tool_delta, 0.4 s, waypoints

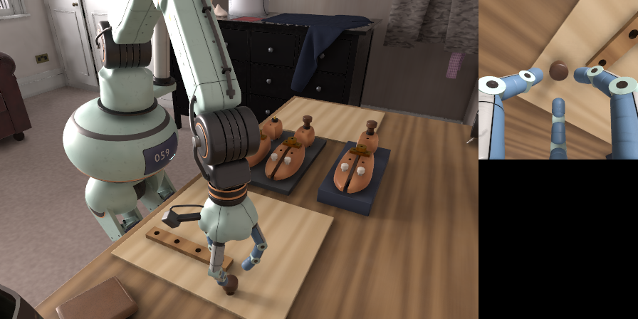R -18 461 438, 0 100 0, 35 0 94, 43, tips 0 -29 147, 26 15 147, -25 15 146. Base. Camera 538, 0 49 87, 100 0 0

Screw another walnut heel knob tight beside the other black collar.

R500500539500500500499t500501499i500500500m500500500 B500500500
